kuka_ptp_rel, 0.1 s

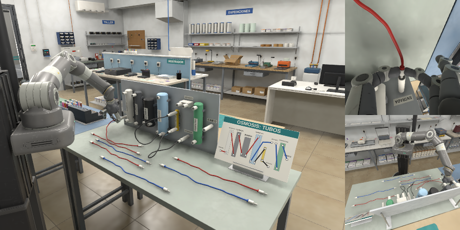R joints -81 71 -32 67 -114 -38 104, 411 713 79, 16 36 -92, -46 85 26, 6, tips 0 -17 158, 30 93 177, 0 13 161, -30 93 176. Torso joints 927. Base. Camera 232 -1011 670, 33 89 -31, 94 -35 -1

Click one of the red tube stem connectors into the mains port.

PTP_REL {A1 0.14, A2 0.28, A3 -0.10, A4 -0.56, A5 -0.05, A6 -0.27, A7 0.33}
GRIP(0.0)
